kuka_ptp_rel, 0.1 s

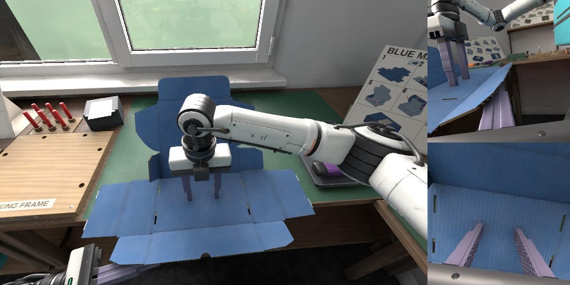R joints 73 12 -79 92 -106 98 -104, 429 0 775, 0 0 -100, 3 -100 0, 60. L joints 42 71 -105 109 21 51 -165, 282 111 769, 21 -98 4, -98 -21 1, 0. Torso joints 255. Base. Head -5 43. Camera 151 -7 1229, 72 -6 -69, -8 -100 0

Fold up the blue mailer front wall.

R: GRIP(60.2)
L: PTP_REL {A1 4.31, A2 2.75, A3 0.44, A4 3.72, A5 -3.85, A6 -5.15, A7 6.84}
